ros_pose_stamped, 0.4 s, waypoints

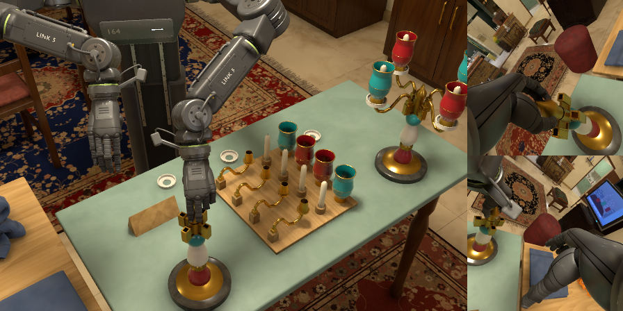R 575 -26 368, 0 0 -100, 100 0 0, 81, tips 13 -10 103, 18 89 104, 3 90 105, -11 90 102, -24 88 86. L 670 128 274, -1 0 -100, -100 -5 1, 24, tips 11 -22 104, 20 -60 105, 5 -58 105, -9 -34 54, -18 -33 49. Base. Camera 1412 151 1090, -74 6 -67, 9 100 -1
right_pose: {position: {x: 0.5750, y: -0.0264, z: 0.3682}, orientation: {x: -0.707, y: -0.707, z: 0.002, w: 0.000}}
right_gripper: {position: 0.0806}
right_thumb: {thumb_x: 0.0125, thumb_y: -0.0104, thumb_z: 0.1033}
right_index: {index_x: 0.0177, index_y: 0.0890, index_z: 0.1043}
right_middle: {middle_x: 0.0033, middle_y: 0.0896, middle_z: 0.1053}
right_ring: {ring_x: -0.0105, ring_y: 0.0899, ring_z: 0.1022}
right_little: {little_x: -0.0237, little_y: 0.0878, little_z: 0.0858}
left_pose: {position: {x: 0.6696, y: 0.1281, z: 0.2738}, orientation: {x: 0.725, y: -0.689, z: -0.002, w: 0.003}}
left_gripper: {position: 0.0243}
left_thumb: {thumb_x: 0.0115, thumb_y: -0.0221, thumb_z: 0.1041}
left_index: {index_x: 0.0198, index_y: -0.0596, index_z: 0.1051}
left_middle: {middle_x: 0.0050, middle_y: -0.0584, middle_z: 0.1048}
left_ring: {ring_x: -0.0087, ring_y: -0.0338, ring_z: 0.0543}
left_little: {little_x: -0.0180, little_y: -0.0329, little_z: 0.0491}
base: {forward: 0.0000, left: 0.0000, turn_left: 0.000}

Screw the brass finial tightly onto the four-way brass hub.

right_pose: {position: {x: 0.5751, y: -0.0256, z: 0.3682}, orientation: {x: -0.707, y: -0.707, z: 0.001, w: 0.000}}
left_pose: {position: {x: 0.6710, y: 0.1288, z: 0.2749}, orientation: {x: 0.510, y: -0.860, z: 0.000, w: 0.001}}
left_gripper: {position: 0.0077}
left_thumb: {thumb_x: 0.0148, thumb_y: -0.0431, thumb_z: 0.0976}
left_index: {index_x: 0.0188, index_y: -0.0502, index_z: 0.1030}
left_middle: {middle_x: 0.0050, middle_y: -0.0491, middle_z: 0.1017}
left_ring: {ring_x: -0.0086, ring_y: -0.0337, ring_z: 0.0510}
left_little: {little_x: -0.0170, little_y: -0.0339, little_z: 0.0462}
base: {forward: 0.0001, left: -0.0001, turn_left: -0.001}
